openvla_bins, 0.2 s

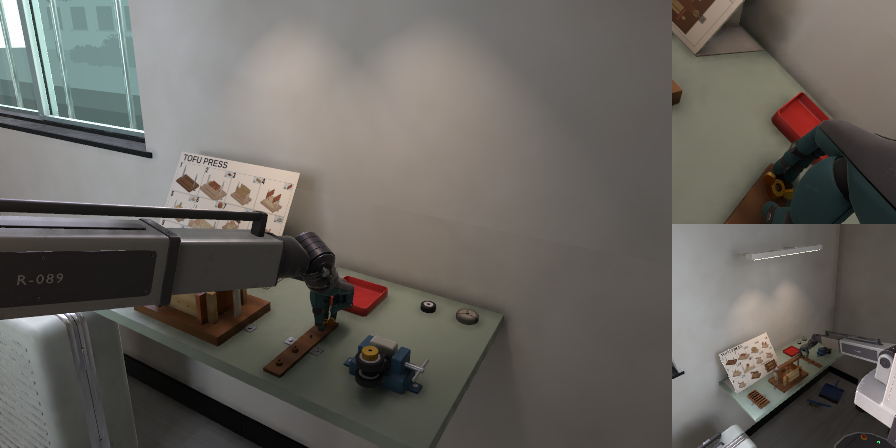R -22 205 1059, -3 93 36, 37 -33 87, 29, tips 15 26 122, 24 70 123, 6 70 123, -8 32 78, -18 32 70. Base. Camera 597, 2 -93 -36

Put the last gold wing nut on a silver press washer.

128 128 128 128 128 128 48 128 134 128 128 120 127 128 122 128 128 128 128 128 128 128 128 128 128
